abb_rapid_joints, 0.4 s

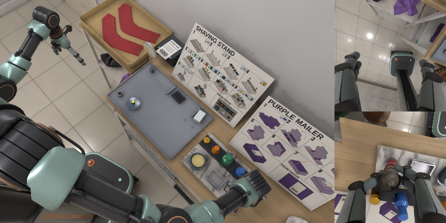R joints -8 59 54 66 -65 -118, 298 -705 87, -1 -4 -100, 6 100 -4, 16, tips 0 -18 145, 12 16 146, -12 15 146. L joints 14 -1 92 -1 -106 90, 492 229 150, 0 0 -100, 0 -100 0, 126, tips 0 75 145, 12 -74 147, -12 -74 147. Torso joints 879. Base. Camera 105 -508 1032, 36 20 -91, 47 -88 0
T_ROB_R: MoveAbsJ [-7.9,59.2,54.3,66.0,-64.9,-118.5], vmax, fine, tool0;
T_ROB_R: g_MoveTo 16.2;
T_ROB_R: Set_thumb [0.0,-17.7,144.5];
T_ROB_R: Set_index [11.5,16.0,146.2];
T_ROB_R: Set_middle [-11.5,15.1,145.8];
T_ROB_L: MoveAbsJ [14.3,-1.1,91.9,-1.0,-106.3,90.0], vmax, fine, tool0;
T_ROB_L: g_MoveTo 126.1;
T_ROB_L: Set_thumb [0.0,75.1,145.5];
T_ROB_L: Set_index [11.5,-74.1,146.5];
T_ROB_L: Set_middle [-11.5,-74.1,146.5];
Set_torso [879.5];
Set_base [0.0,0.0,0.0];

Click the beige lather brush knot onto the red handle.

T_ROB_R: MoveAbsJ [-8.8,60.0,55.2,66.8,-64.9,-117.9], vmax, fine, tool0;
T_ROB_R: g_MoveTo 1.6;
T_ROB_R: Set_thumb [0.0,6.8,132.6];
T_ROB_R: Set_index [11.5,-3.7,138.2];
T_ROB_R: Set_middle [-11.5,-3.1,138.0];
T_ROB_L: MoveAbsJ [14.3,-1.0,91.9,-1.0,-106.2,90.0], vmax, fine, tool0;
Set_base [0.1,-0.1,0.0];
